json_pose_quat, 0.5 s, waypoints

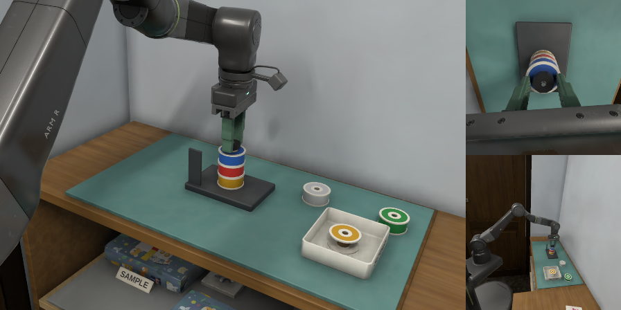R 484 -520 900, 0 0 -100, -65 76 0, 39. Base. Camera -321 -124 1311, 80 -40 -44, -42 -91 5
{"arm": {"position": [0.484, -0.520, 0.900], "rotation": [0.001, 0.349, -0.937, -0.002], "gripper": 0.039}, "base": [0.000, 0.000, 0.000]}

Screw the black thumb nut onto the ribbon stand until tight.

{"arm": {"position": [0.483, -0.521, 0.900], "rotation": [0.001, 0.777, -0.630, 0.000]}}
